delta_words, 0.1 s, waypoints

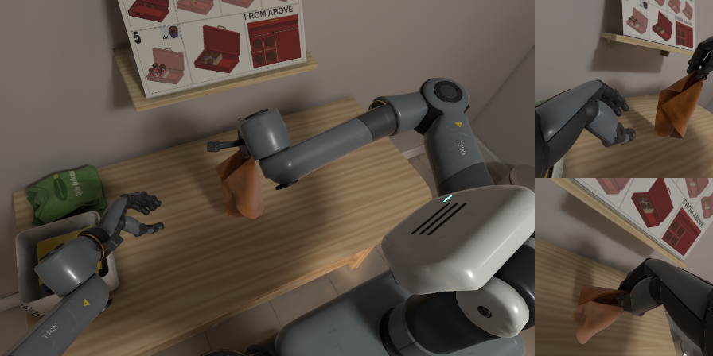R 15 637 522, 0 100 3, -9 -3 100, 0, tips 19 45 121, 25 59 125, 6 56 124, -13 50 121. L -180 716 392, 68 66 34, 35 11 -93, 35, tips 16 -21 124, 26 -73 125, 6 -73 125, -15 -73 121. Base. Camera 1757, 8 81 58, 100 -10 0

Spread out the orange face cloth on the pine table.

R left 4 up 1 away 2 tipnear 1 cw 4t503526485i498477490m500490495r500500500 L right 3 up 5 away 3 tipaway 1 ccw 1 close 1t500500500i500502500m500500500r500500500 B500500500
